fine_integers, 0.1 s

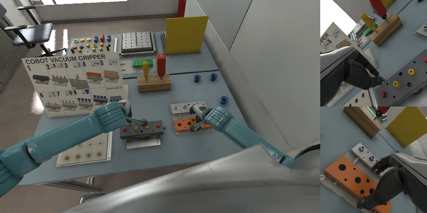R 361 -286 50, 0 0 -100, 98 -18 0, 80, tips 15 -1 125, 24 94 125, 6 94 125. L 412 15 142, 0 0 -100, -98 18 0, 0, tips 15 -36 125, 16 -56 126, 6 -43 68. Base. Head -17 56. Camera 88 -21 673, 53 -17 -83, -30 -96 0
36063,-28553,5024,24090,20162,-29,7979,1515,-76,12467,2396,9389,12535,615,9418,12533,41162,1464,14167,-20142,24104,23,0,1460,-3564,12500,1619,-5604,12593,627,-4336,6845,0,0,0,-3007,9771

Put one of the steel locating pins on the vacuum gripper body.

36067,-28555,5002,24092,20169,-18,8021,1484,-81,12451,2390,9397,12531,618,9440,12533,40414,-1968,13567,-20124,24112,5,0,1571,-4187,12348,1704,-5021,12406,622,-4330,6895,-1,0,0,-2984,9755
